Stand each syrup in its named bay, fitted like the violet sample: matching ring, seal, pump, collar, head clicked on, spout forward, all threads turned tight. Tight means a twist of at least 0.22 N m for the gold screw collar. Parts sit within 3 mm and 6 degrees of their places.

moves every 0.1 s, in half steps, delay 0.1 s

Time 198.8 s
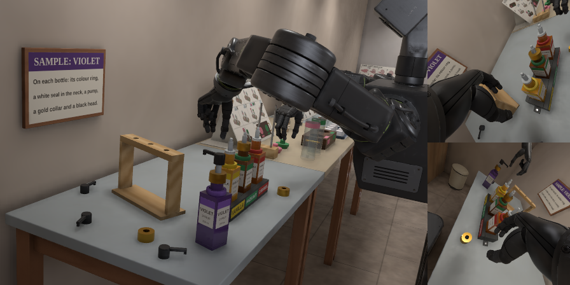C514 R566572573500600500422500437037t513515604i520564605m505564605r491534556l482533550e651534618 L506558496500600501547500412047t513490605i520431606m505431605r492466555l482467550e531514401

L399518409498494501500
L401524412499494503500
L403536414499492503500
L415558422
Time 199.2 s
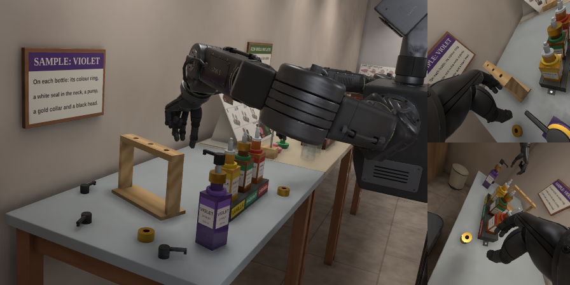C514 R566572573500600500422500437037t513515604i520564605m505564605r491534556l482533550e651534618 L489561481501600500550500413047t513490605i520431606m505431605r492466555l482467550e534524394

L428582435498494501500
L450604454498494501500
L468620471499492503500
L484626485
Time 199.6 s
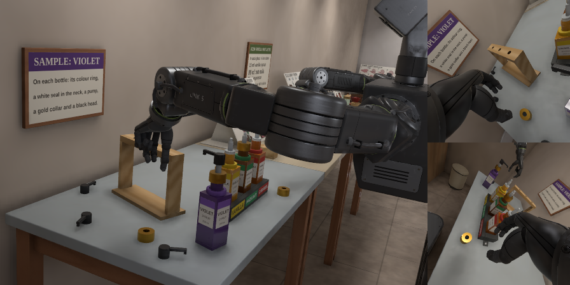C514 R566572573500600500422500437037t513515604i520564605m505564605r491534556l482533550e651534618 L477573469501600500553500415047t513490605i520431606m505431605r492466555l482467550e535530392

L494624494501494502500e491534503
L499612498
L502594499
L503568501
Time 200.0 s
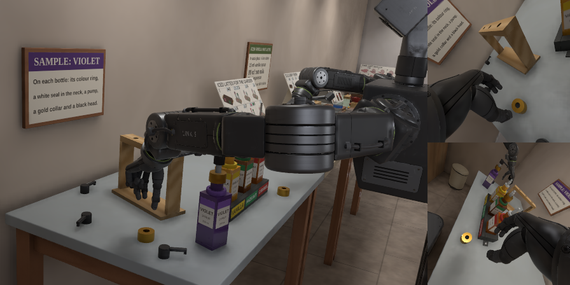C514 R566572573500600500422500437037t513515604i520564605m505564605r491534556l482533550e651534618 L474594467501600500556500417047t513490605i520431606m505431605r492466555l482467550e533535392

L504546501
hold
hold
hold
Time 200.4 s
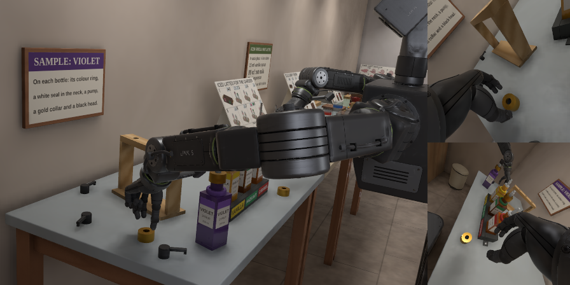C514 R566572573500600500423500437037t513515604i520564605m505564605r491534556l482533550e651534618 L474603467500600500556500417047t513490605i520431606m505431605r492466555l482467550e532537393

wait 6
L501498502
hold
hold
hold
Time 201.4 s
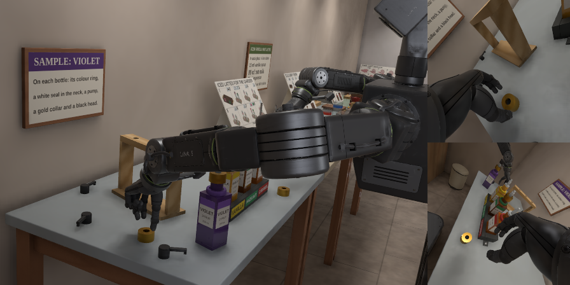C514 R566572573500600500423500437037t513515604i520564605m505564605r491534556l482533550e651534618 L474604468500600500556500417047t513490605i520431606m505431605r492466555l482467550e532537394

L503518501
L501534502
L501540502
L501534502t500497500i500502500m500503500
L503524501t500492500i500507500m500508500
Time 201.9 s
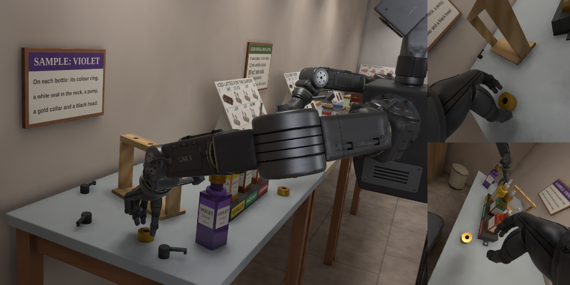C514 R566572573500600500422500437037t513515604i520564605m505564605r491534556l482533550e651534618 L474608468500600500556500417047t513490605i520431606m505431605r492466555l482467550e531537395

Lt500496500i500505500m500505500
L502506499t500494499m500503499r500500499l500500499
Lt500499500i500503500m500502500r500501500l500499500
Lt500496500i500506500m500504501r500500501
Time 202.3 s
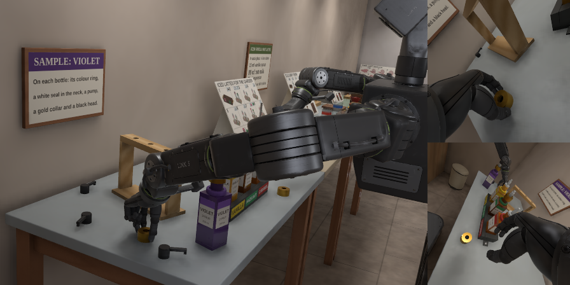C514 R566572573500600500423500437037t513515604i520564605m505564605r491534556l482533550e651534618 L474611468500600500556500417035t513485605i520436606m505437605r492466555l482467550e530538396

Lt499501500m500504500r500500501
Lt500493499i500503499m500501499r500500499l500500499
Lt501485497i500505498m500503498r500500497l500500498
L502486499t502480495i499507498m500505498
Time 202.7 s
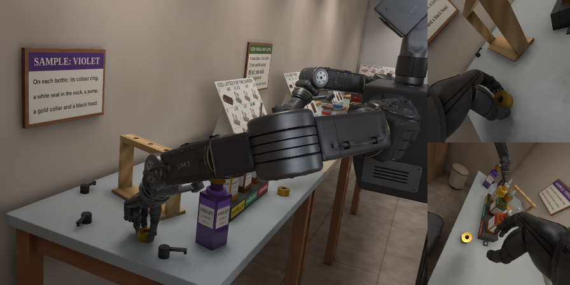C514 R566572573500600500422500437037t513515604i520564605m505564605r491534556l482533550e651534618 L474611468500600500556500417032t513485605i520440606m505440605r492466556l482467550e530538396

L502464499m500507498r500500497l501500498
L502430499500496500500t502482496i499511498m500509498l501499498
L502398499500488500500r500500498
L504374501500476500500r500500498l500500498
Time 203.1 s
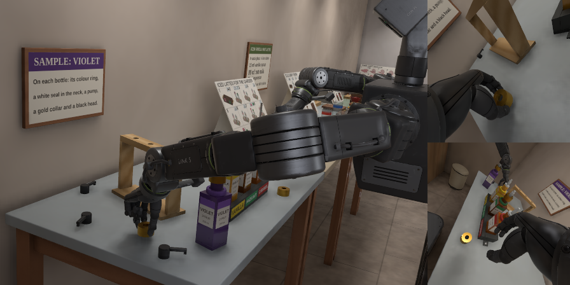C514 R565572573500600500423500437037t513515604i520564605m505564605r491534556l482533550e651534618 L474606468500600500557500418030t513481604i520438605m505439605r492466552l482466547e531537394

L506362504500464500500r500500498l500500498
L513360512500456500500
L526362525500452500500t502482495r500499498l500500498
L543374542500450500500
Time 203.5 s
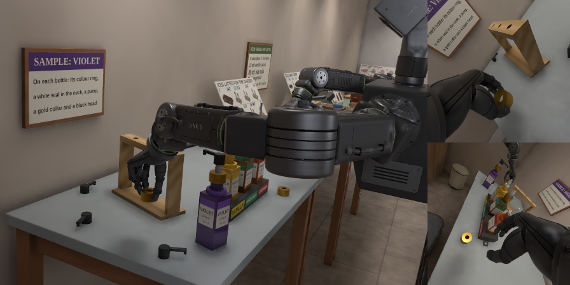C514 R566572573500600500423500437037t513515604i520564605m505564605r491534556l482533550e651534618 L475585469500600500570500428030t513482605i520439605m505440605r492466550l482466545e534535391

L561390559500450500500
L576410575498450501500
L587428588498450501500m500508497r500499499l500499499e453424570
L594442596500450500500e454400591
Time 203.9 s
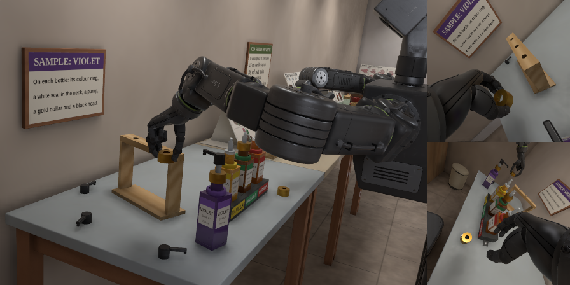C514 R566572573500600500423500437037t513515604i520564605m505564605r491534556l482533550e651534618 L483566477500600500587500451030t513482604i520439605m505440605r492466548l482466544e531529395

L596448597500450500500e467370610
L598452597500450500500e487348630
L598454595498450501500e512336647
L596460591498452501500e538340654
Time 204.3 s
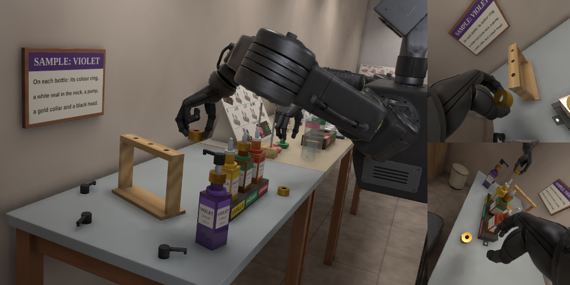C514 R565572573500600500423500437037t513515604i520564605m505564605r491534556l482533550e651534618 L499557494500600500597500477030t513482604i520439605m505440605r492465547l482465543e525509412

L593470588500458500500e560356655
L580492575500468500500e567386640
L561520557500480500500e556424614
L538536535e540456583
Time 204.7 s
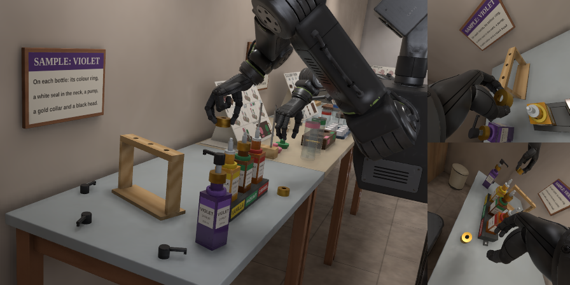C514 R566572573500600500423500437037t513515604i520564605m505564605r491534556l482533550e651534618 L514552509500600499600500502030t513482604i520439605m505440605r492465547l482465543e532485437

L519538517502496499500e523478553
L508528504e513488529
hold
L501506497
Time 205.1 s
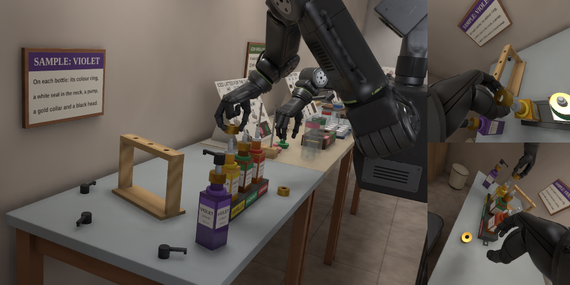C514 R566572573500600500423500437037t513515604i520564605m505564605r491534556l482533550e650534618 L518558514500600499600500507030t513482604i520439605m505440605r492465547l482465543e538479448

hold
hold
hold
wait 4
L501500496
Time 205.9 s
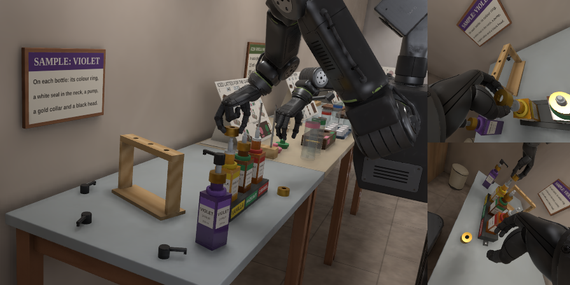C514 R566572573500600500422500437037t513515604i520564605m505564605r491534556l482533550e651534618 L518559514500600500600500507030t513482604i520439605m505440605r492465547l482465543e538478449

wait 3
L501500496
L502502495
L502504493
L502508493
L501510496
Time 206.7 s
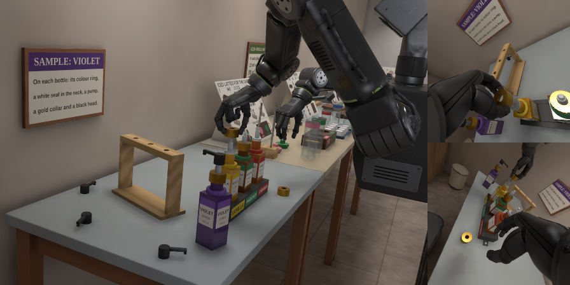C514 R566572573500600500422500437037t513515604i520564605m505564605r491534556l482533550e651534618 L518559513500600500600500507030t513482604i520439605m505440605r492465547l482465543e538478449

L501512497
L501512497
L501512497
L501512497
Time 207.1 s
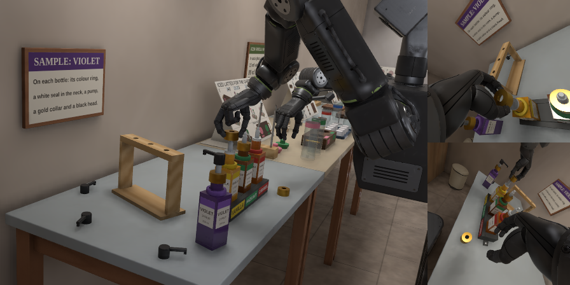C514 R566572573500600500422500437037t513515604i520564605m505564605r491534556l482533550e651534618 L518562513500600500600500507030t513482604i520439605m505440605r492465547l482465543e537479449

L501512497
L501512497
L501512497
L501512496
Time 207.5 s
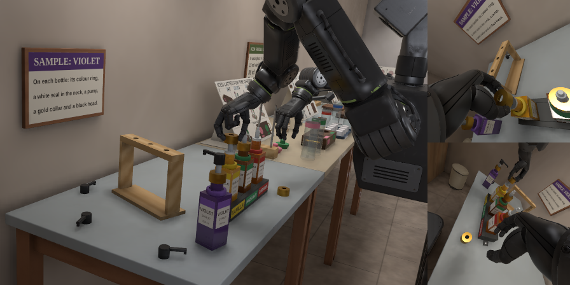C514 R566572573500600500423500437037t513515604i520564605m505564605r491534556l482533550e651534618 L518564513500600500600500507030t513482604i520439605m505440605r492465547l482465543e536480450

L501512496
L501512497
L501510497
L501508497t503482495i498510498r499499499
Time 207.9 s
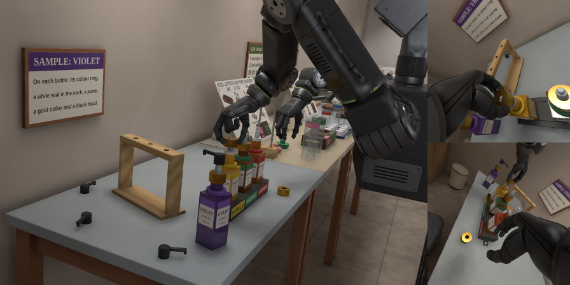C514 R566572573500600500422500437037t513515604i520564605m505564605r491534556l482533550e651534618 L518566513500600500600500507030t513482604i520439605m505440605r492465547l482465543e535480451

L501506497
L501506497
L501508497
L501508497
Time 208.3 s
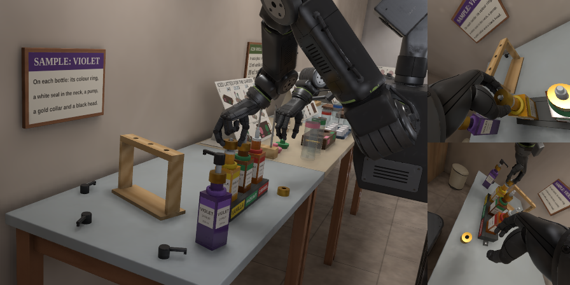C514 R566572573500600500423500437037t513515604i520564605m505564605r491534556l482533550e651534618 L518567513500600500600500507030t515482604i520439606m505440605r491464547l482465543e535481452

L501510497
L501510497t500482495
L501512497
L501512497
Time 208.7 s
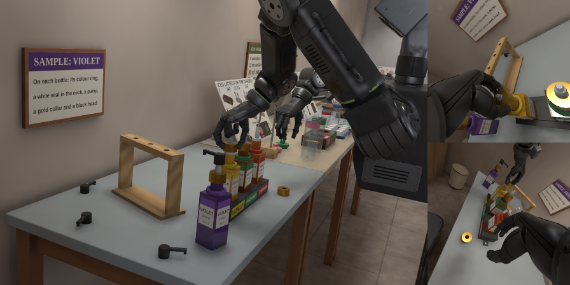C514 R566572573500600500422500437037t513515604i520564605m505564605r491534556l482533550e651534618 L518569513500600500600500507030t515482604i520439606m505440605r491464547l482465543e534482453

hold
hold
hold
L499500496500544500500
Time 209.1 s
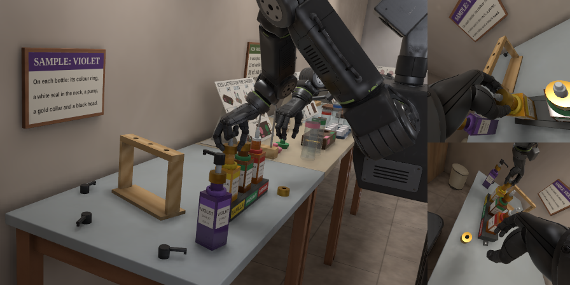C514 R566572573500600500423500437037t513515604i520564605m505564605r491534556l482533550e651534618 L518570513500600500600500507030t515481604i520439606m505440605r491464547l482465543e534482454

L499502498499590498500e453552398
L499500496500624500500t499482496e428598352
L499500496502636499500e430624340
L498500494503638501500
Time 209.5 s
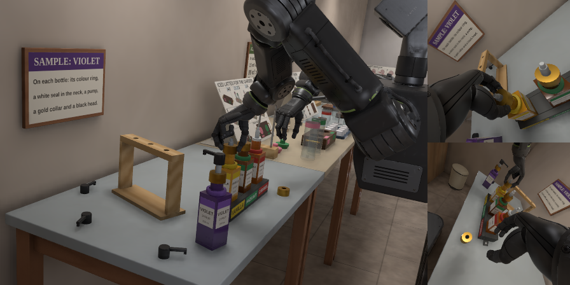C514 R566572573499600500423500437037t513515604i520564605m505564605r491534556l482533550e651534618 L518570514501600499591499459030t514481604i519439606m505440605r491464547l482465543e528488441

L497500497503632501500t499486497i499508499m500506499
L499500496503596503500t500495499i500503500m500502500
L497500497505544502500t500501500i500499500m500499500
L499500496503474501500t500502500
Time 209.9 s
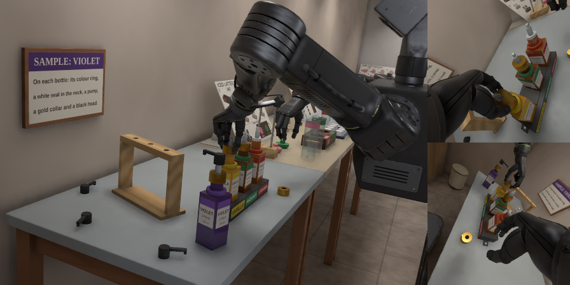C514 R566572573500600500422500437037t513515604i520564605m505564605r491534556l482533550e651534618 L518570513500600499547499412031t515482605i520438606m505439605r491464547l482465543e523503422

L499500498502418499500t499502500i500499500m500499500
L502500499500380500500t500502500i500498500m500498500
L503498501501364502500t500505500i500496500m500495500r500501501l500500501e503440622
L503496501501358502500t499504500i500496499e535410651
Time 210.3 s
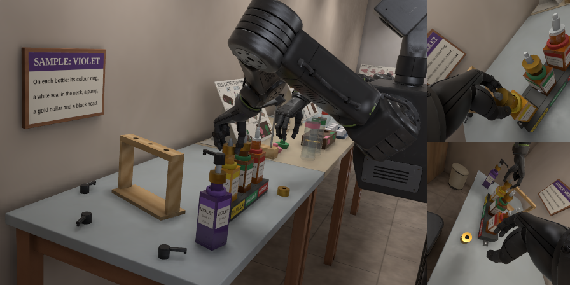C514 R566572573500600500423500437037t513515604i520564605m505564605r491534556l482533550e651534618 L518571513501600499580498440036t514484605i520435606m505437605r491464547l482465543e522501427

L503496501499356504500i500499500r500502505l501502504e573386669
L499496498499354504500r500501504l500501503e593396671
L499496498498354505500t499496500i500503500m500503500r500501507l501502506e583432655
L499496498499354504500t499494500i500505500m500505500e570464636
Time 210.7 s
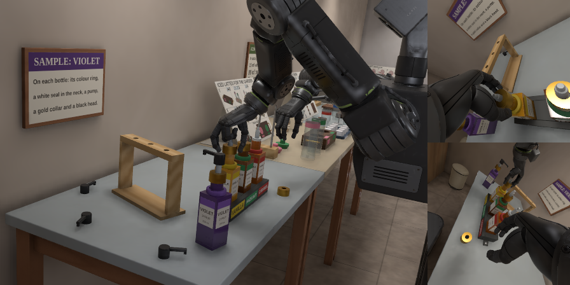C514 R566572573500600500423500437037t513515604i520564605m505564605r491534556l482533550e651534618 L518571513501600500598499517042t513488605i520433606m505433605r491466551l482466546e530486452

L501496497499362503500i500505500m500505500e563482618
L501496497499402503500t500501500i500506500m500505500
L502498499500454500500t501499500i500501500m501500500e528494543
L502498499500526500500t501492498i500503499m500502499r500500499l500499499
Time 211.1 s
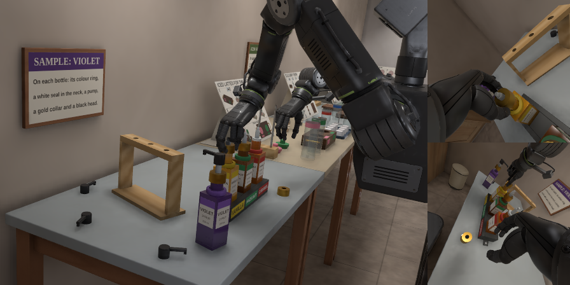C514 R566572573500600500423500437037t513515604i520564605m505564605r491534556l482533550e650534618 L518570513500600500565500576033t512485605i520439606m505439605r491466556l482468550e541481471

L501498497500584500500t502484497i499506499m500504499r500500497l500500498e494488453
L501498497500620500500t501489498i500505499m500503499l501500498e465500413
L501498497500636500500t501490498i499507498m500502499l501500498
L502500499502642499500t500489498i499509498m500503499r500500498l501500498e432536363
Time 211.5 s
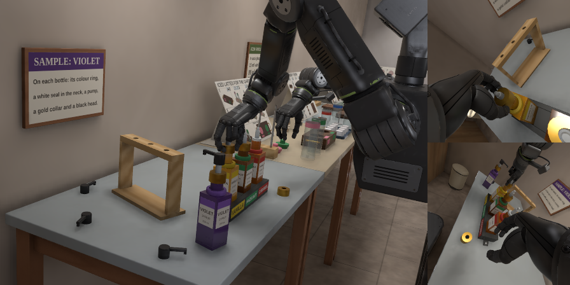C514 R566572573499600500423500437037t513515604i520564605m505564605r491534556l482533550e651534618 L518571513500600500591500541030t513481604i520438606m505441604r491466553l482468548e540479466

L504500499502644499500t501487497i499510498m500504499r500500498e418570342
L504498499502644499500t501485497m500504499r500500498l500500498e410608326
L501498497503644501500t501484496i499510498m500504499r500500498l500500498e426624329
L501498496503644501500t501482496i499512498m500506499r500500498e454620347
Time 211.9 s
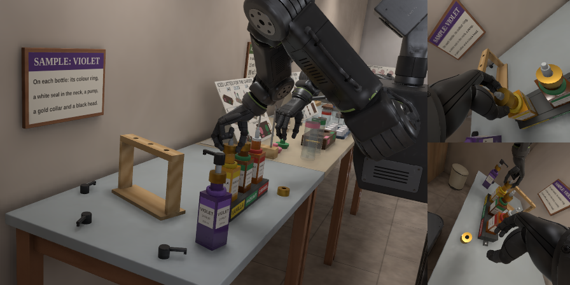C514 R566572573499600500422500437037t513515604i520564605m505564605r491534556l482533550e651534618 L518571514502600499592498461029t512481604i520438605m505442604r492466551l482467546e528488442

L499498496503636503500t501487497i500510498m500505499e473610376
L499498496505596502500t500496499i500503499m500502499r500500501
L499498496504544501500t500501500i499500500m500499500l500500501
L501498497502474499500t500501500i499499500m500498500
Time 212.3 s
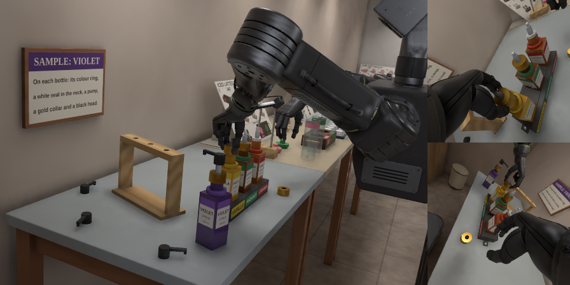C514 R566572573500600500422500437037t513515604i520564605m505564605r491534556l482533550e651535618 L518571513500600499547500412030t512482604i520438605m506442604r492467550l482467545e522506421

L502498499500418500500t500502500i500498500m500498500
L503498501500380500500t500502500i500498500m500497500
L501498502503362501500t501505500i500496500m500495500r500500501l500500501e504432624
L503498501501356502500m500495500r500500502e536400653
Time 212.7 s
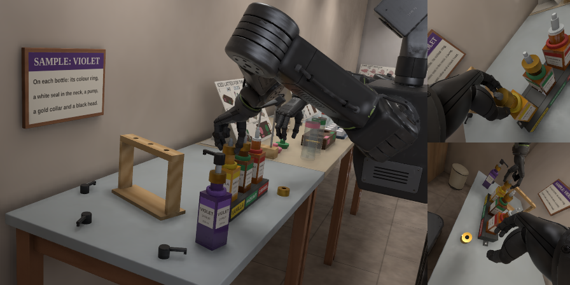C514 R566572573500600500422500437037t513515604i520564605m505564605r491534556l482533550e651534618 L518571513501600499580498439035t512484604i519435605m506438605r492467551l482467546e521504426

L502498499499356504500i500499500l500500501e575378673
L499496498498354505500t500501500r500500502l501500501e599384677
L499494496498352505500t500496500i501503500m500502501r500500503l501500503e588424657
L499494496499352504500t500494500i501505500m500504501l500500503e575458639
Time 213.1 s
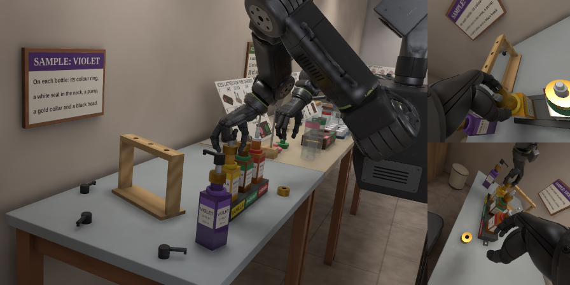C514 R566572573500600500423500437037t513515604i520564605m505564605r491534556l482533550e651534618 L518571513502600500599498517042t513488604i519433605m506434605r492467553l482468547e529487452

L501496497499362504500i500505500m500504500e559484617
L500496500499402503500t500501500i500505500m500505500
L502498499499454503500t501499500i500501500m500501500e523498541
L501500497500524500500t501492499i500503499m500503499r500499499l500500499
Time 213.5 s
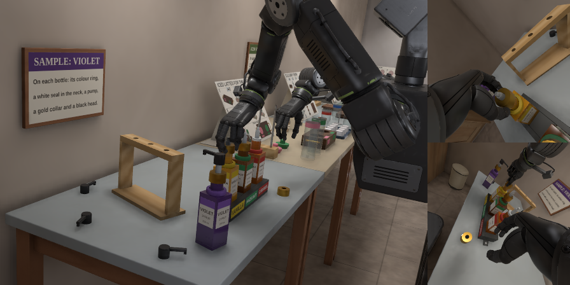C514 R566572573500600500423500437037t513515604i520564605m505564605r491534556l482533550e650534618 L518571514500600500565500576034t512485605i520439605m506439605r492467555l482468550e540481471

L501500496500582500500t502484497i499506499m499505498r500500497l501500498
L501498496500620500500t501490498i499503499m500503499e480492420
L501498497500636500500t500489498i499505499m500503499r500500498l501499498
L504500499500642500500t500488498i500506499m500504499r500500498l501500498e438532367
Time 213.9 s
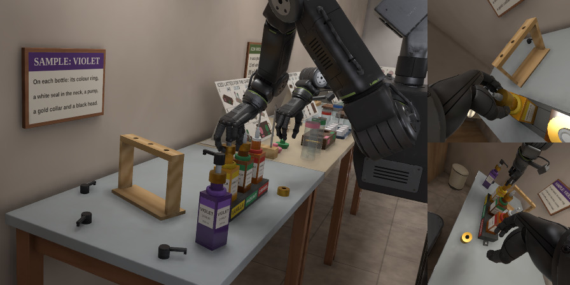C514 R566572573499600500423500437037t513515604i520564605m505564605r491534556l482533550e651534618 L518571513500600500591500541031t513482604i520439605m505440605r492467553l482467548e540480466

L504500499502644499500t500487497i500508499m500505499r500500498e410576339
L504498499503644501500t500485496i499508498m500506498r500500498l500500498e406610326
L501498496504644501500t500484496i499509498r500500498l500500498e425626327
L499498496503642501500r500500498e454618347
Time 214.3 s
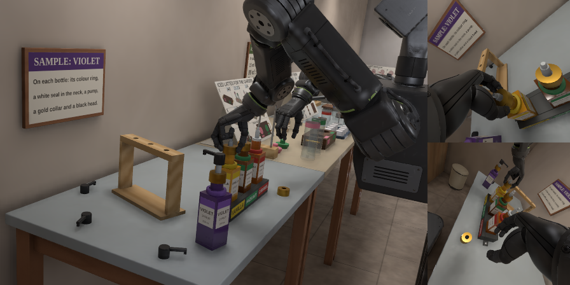C514 R566572573500600500422500437037t513515604i520564605m505564605r491534556l482533550e651534618 L518571514501600499592498461030t513482604i520439605m505440605r492467551l483467546e528488442

L499498496503636501500t500488498i500507499m500504499l500500499e473608378
L499498496505596502500t500496500i500502500m500502500r500500501l500500501
L499498496505544502500t500501500i500499500m500499500
L499498498503474501500t500501500i499499500m500499500
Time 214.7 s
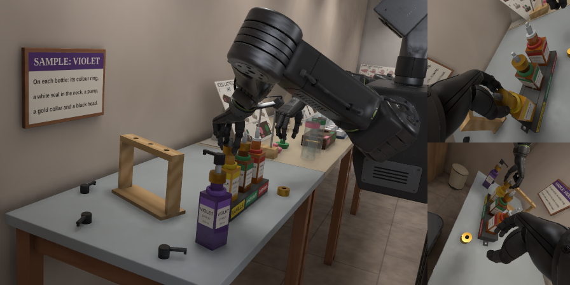C514 R566572573500600500422500437037t513515604i520564605m505564605r491534556l482533550e651535618 L518571513500600499547499412031t513482605i520438605m505440605r492467550l482467545e522506421

L501498497500418500500t500502500i500498500m500498500
L502498499502380499500t500503500i500498500m500498500e494452591
L501498502503364501500t500504500i500497500m500497500e506430623
L501498502501358502500e538398654
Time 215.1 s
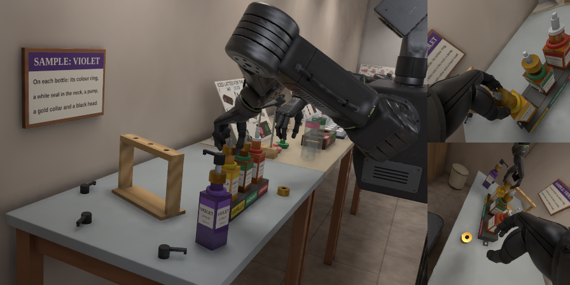C514 R566572573500600500422500437037t513515604i520564605m505564605r491534556l482533550e651534618 L518571513501600499580499440037t513485605i520435605m505437605r492467551l482467546e521503426

L502498499499356503500i500499500m500498500r500500501l500500501e575380673
L499496498499354504500t500501500r500500502e601384676
L499494496499352504500t500496500i500503500m500503500r500500505l500500504e588426657
L499494496498352505500t500494500i500505500m500505500e570464636
